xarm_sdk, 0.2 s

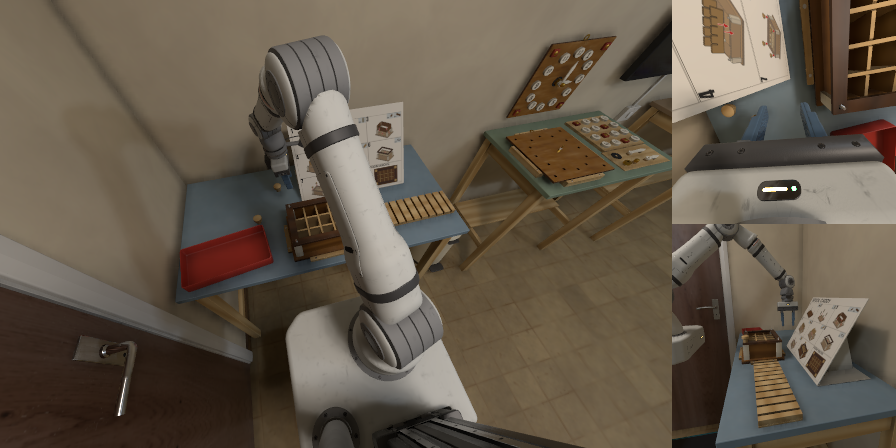R 620 134 123, -1 -13 -99, -100 9 0, 46. Base. Camera -8 132 738, 54 -15 -83, -26 -97 0
arm.set_servo_cartesian([619.8, 134.2, 122.8, -179.9, -7.3, -94.9])
arm.set_gripper_position(358)
base.move(0.0, 0.0, 0.0)

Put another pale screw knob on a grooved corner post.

arm.set_servo_cartesian([668.3, 156.6, 109.5, -180.0, -7.8, -91.4])
